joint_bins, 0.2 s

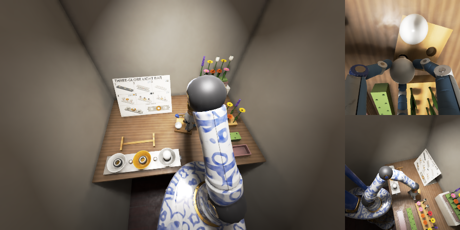R joints -36 36 -24 112 22 37 16, 474 124 87, 1 -1 -100, 95 -30 1, 47, tips 0 -32 146, 27 16 146, -27 16 146. Torso joints 578. Base. Camera 14 164 777, 61 11 -79, 17 -98 0

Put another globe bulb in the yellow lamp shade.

127 112 138 135 110 131 94 58 128 128 128 128 128 128 128 128 128 128 128 128 128
